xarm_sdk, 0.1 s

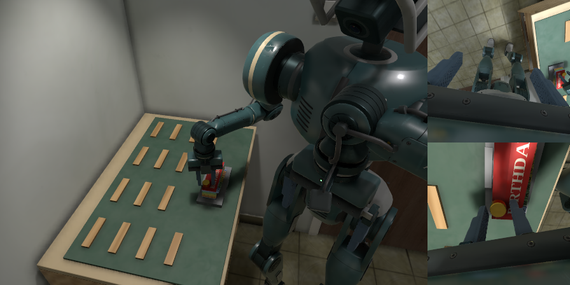R 180 -346 84, -1 1 -100, -75 66 1, 35. L 339 98 438, 0 0 -100, 0 -100 0, 110. Base. Camera 678 199 862, -54 -55 -64, -70 71 -2
right.set_servo_cartesian([179.5, -345.8, 83.7, 179.3, 0.1, -131.1])
right.set_gripper_position(273)
left.set_servo_cartesian([338.6, 98.1, 438.3, 180.0, 0.0, 0.0])
left.set_gripper_position(850)
base.move(0.0, 0.0, 0.0)

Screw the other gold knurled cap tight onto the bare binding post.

right.set_servo_cartesian([179.9, -346.7, 84.7, 179.6, 0.5, -102.6])
left.set_servo_cartesian([338.7, 98.3, 437.8, 180.0, 0.0, 0.0])
base.move(-0.1, 0.1, 0.0)
